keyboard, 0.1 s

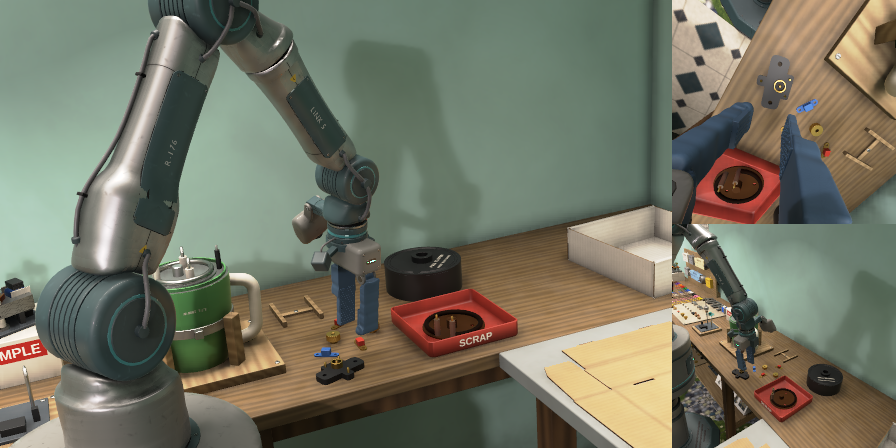R -39 599 1335, -9 99 9, -60 -12 79, 39. Camera 681, -3 31 95, 100 10 0

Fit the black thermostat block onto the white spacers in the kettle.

> f11
